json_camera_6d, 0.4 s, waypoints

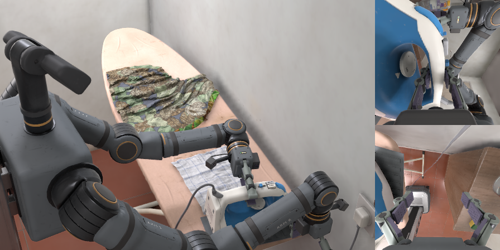R 311 325 1605, 0 77 64, 49 56 -67, 106. L 169 190 1652, 15 73 -67, 4 -68 -73, 25. Camera 1342, 0 -77 -64
{"right": {"position": [0.311, 0.325, 1.605], "rotation": [0.874, -0.310, 0.376, 0.487, 0.557, -0.673], "gripper": 0.106}, "left": {"position": [0.169, 0.190, 1.652], "rotation": [0.987, -0.088, 0.131, 0.037, -0.677, -0.735], "gripper": 0.025}}

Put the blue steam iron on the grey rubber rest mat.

{"right": {"position": [0.310, 0.325, 1.605], "rotation": [0.874, -0.311, 0.374, 0.487, 0.556, -0.674], "gripper": 0.106}, "left": {"position": [0.168, 0.201, 1.662], "rotation": [0.987, -0.089, 0.131, 0.037, -0.675, -0.736], "gripper": 0.000}}
